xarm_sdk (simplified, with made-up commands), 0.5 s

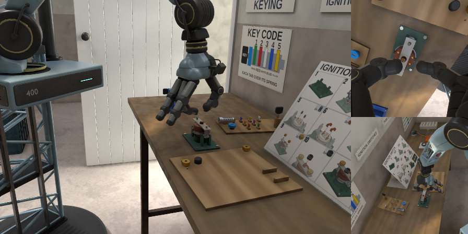R 570 206 108, 10 6 -99, -46 -88 -10, 22, tips 0 -24 157, 30 125 157, 0 21 160, -30 122 159. Camera 887 -555 376, -44 83 -33, 88 48 3
arm.set_servo_cartesian([569.7, 205.7, 108.2, -174.2, -3.8, -28.0])
arm.set_gripper_position(123)
arm.move_thumb(0.0, -23.9, 157.4)
arm.move_index(30.3, 124.6, 157.1)
arm.move_middle(0.0, 21.4, 159.7)
arm.move_ring(-30.3, 122.0, 159.4)

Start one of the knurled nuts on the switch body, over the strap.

arm.set_servo_cartesian([578.7, 158.1, 111.0, -176.5, -15.1, 5.1])
arm.set_gripper_position(126)
arm.move_thumb(0.0, -24.0, 157.5)
arm.move_index(30.3, 124.8, 157.4)
arm.move_middle(0.0, 21.6, 159.7)
arm.move_ring(-30.3, 125.5, 156.1)
